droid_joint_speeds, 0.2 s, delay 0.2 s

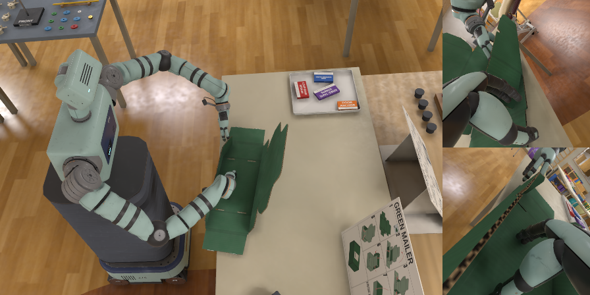R joints 50 29 -43 79 92 -71 -20, 522 -51 13, 2 3 -100, 22 97 3, 81, tips 12 -10 103, 18 89 104, 5 91 106. L joints 48 58 -53 85 126 -62 -49, 495 210 28, 2 -11 -99, -15 98 -11, 50, tips 13 -12 104, 18 -67 105, 0 -81 105. Torso joints 239. Base. Camera 660 -949 1519, -10 59 -80, 99 2 -11

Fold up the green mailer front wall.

[0.00, 0.00, 0.00, 0.01, 0.00, 0.00, 0.01, 0.00, 0.005, -0.001, -0.001, 0.000, 0.000, 0.000, 0.000, 0.000, 0.000, 0.40, -0.52, 0.08, -1.23, 0.15, -0.30, -0.16, 0.47, 0.000, 0.000, 0.000, 0.000, 0.000, 0.000, 0.013, 0.008, 0.001, 0.000, 0.000, 0.000, 0.00]
